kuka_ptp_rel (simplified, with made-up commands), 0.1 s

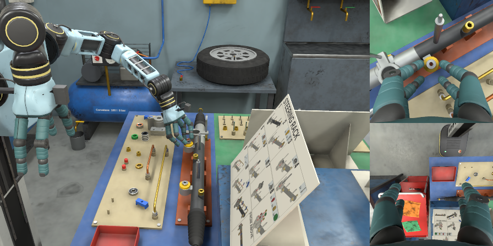R joints 29 121 -4 123 -52 97 116, 308 -361 411, 0 0 -100, 0 100 0, 112, tips 19 -66 131, 19 66 131, -19 66 131, -19 -66 131. L joints 58 63 -82 105 -119 45 -71, 522 232 80, 42 -25 -87, -50 -87 1, 28, tips 18 22 131, 19 -22 131, -19 -22 131, -19 22 131. Torso joints 865. Base. Camera 594 -893 757, -5 88 -47, 100 6 0

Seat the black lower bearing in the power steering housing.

L: PTP_REL {A1 0.31, A2 0.56, A3 0.23, A4 0.71, A5 0.39, A6 0.46, A7 -0.07}
L: GRIP(27.9)
